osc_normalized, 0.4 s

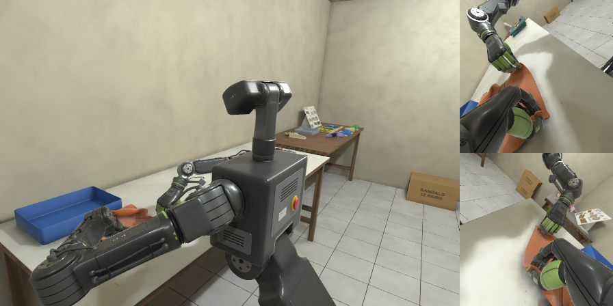R 436 -42 849, 0 7 -100, -7 99 7, 2, tips 16 41 123, 21 58 125, 4 57 125, -13 54 122, -28 56 109. L 408 162 815, 2 -4 -100, -13 99 -4, 6, tips 17 -41 121, 21 -59 123, 4 -65 124, -13 -62 122, -28 -63 110. Base. Camera -318 694 1438, 53 -81 -27, -83 -56 5

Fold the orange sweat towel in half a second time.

[0.000, 0.000, 0.000, 0.000, 0.000, 0.000, 1.00, 0.000, 0.000, 0.000, 0.000, 0.000, 0.000, 0.000, 0.000, 0.000, 0.000, 0.000, 0.000, 0.000, 0.000, 0.000, 0.004, -0.016, 0.000, 0.000, 0.000, 0.000, 1.00, 0.002, -0.013, -0.001, -0.001, 0.009, -0.001, -0.001, 0.013, -0.001, 0.000, 0.007, 0.000, 0.000, 0.008, 0.000, 0.000, 0.000, 0.000]
